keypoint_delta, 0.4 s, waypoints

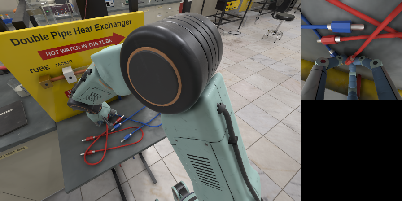R -222 529 395, -4 92 39, -98 4 -21, 11, tips 0 -21 145, 8 6 142, -5 6 145. Base. Head -31 46. Camera 1463, 0 72 69, 100 0 0

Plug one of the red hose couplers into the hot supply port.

R504464489531499507464501490t500542468i464478457m536474453 B500500500
